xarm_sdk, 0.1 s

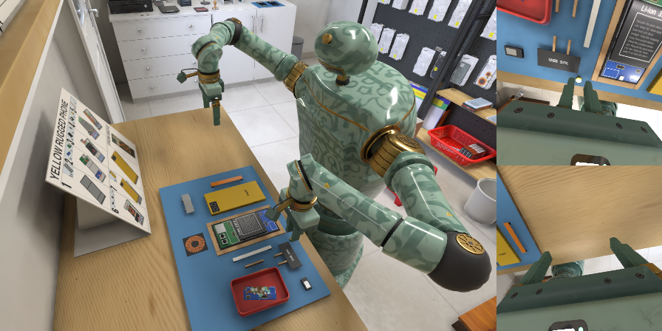R 467 -228 149, 0 0 -100, 0 -100 0, 110. L 396 249 46, 0 0 -100, -1 -100 0, 19. Base. Camera 686 597 667, -30 -68 -67, -92 38 3
right.set_servo_cartesian([467.3, -227.7, 149.2, 180.0, 0.1, 0.0])
right.set_gripper_position(850)
left.set_servo_cartesian([395.9, 248.9, 46.3, -179.8, -0.2, -0.5])
left.set_gripper_position(145)
base.move(0.0, 0.0, 0.0)

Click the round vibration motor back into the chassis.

right.set_servo_cartesian([467.4, -227.9, 149.0, 180.0, 0.1, 0.0])
left.set_servo_cartesian([395.5, 249.1, 43.5, -179.8, -0.2, -0.5])
